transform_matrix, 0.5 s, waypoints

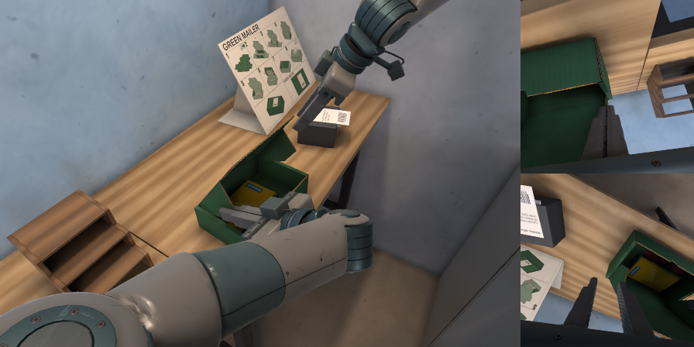R 615 -224 196, 49 5 -87, -29 95 -11, 35. L 639 24 110, 90 -8 -42, 11 99 4, 2. Base. Camera 353 309 574, 43 -60 -67, -83 -56 -3
right matrix: -0.825 -0.287 0.487 0.615 -0.303 0.952 0.048 -0.224 -0.478 -0.108 -0.872 0.196; gripper: 0.035
left matrix: -0.419 0.108 0.902 0.639 0.081 0.993 -0.082 0.024 -0.905 0.039 -0.425 0.110; gripper: 0.002
base: 0.000 0.000 0.000

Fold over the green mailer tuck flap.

right matrix: -0.461 -0.869 0.179 0.656 -0.871 0.482 0.097 -0.190 -0.170 -0.112 -0.979 0.248; gripper: 0.055
left matrix: -0.420 0.103 0.902 0.641 0.082 0.994 -0.076 0.025 -0.904 0.042 -0.426 0.109; gripper: 0.000
